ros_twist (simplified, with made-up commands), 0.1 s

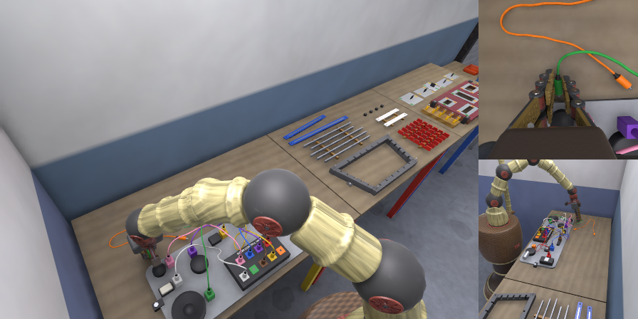R 544 479 862, 27 6 -96, 23 -97 0, 13. Base. Camera 31 411 1755, 64 -31 -70, -38 -92 6

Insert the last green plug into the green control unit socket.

twist: {linear: {x: -0.039, y: -0.010, z: -0.043}, angular: {x: 0.00, y: 0.00, z: 0.00}}
gripper: {position: 0.011}
cmd_vel: {linear: {x: 0.000, y: 0.000}, angular: {z: 0.00}}
